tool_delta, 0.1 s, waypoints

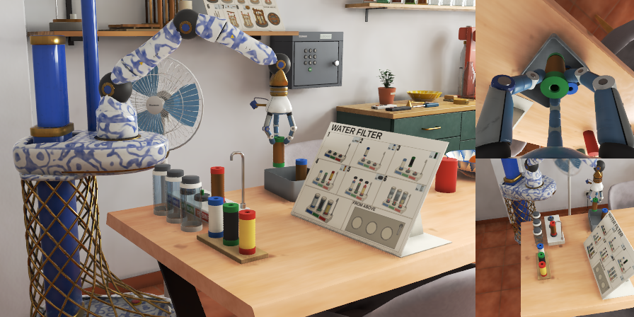R 135 343 1977, 0 100 -1, 81 1 59, 32, tips 0 -23 146, 20 12 145, -22 13 146. Base. Camera 519, 0 20 98, 100 0 0

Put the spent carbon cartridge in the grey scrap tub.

R500500526500500500486t500519491i478488488m523485487 B500500499
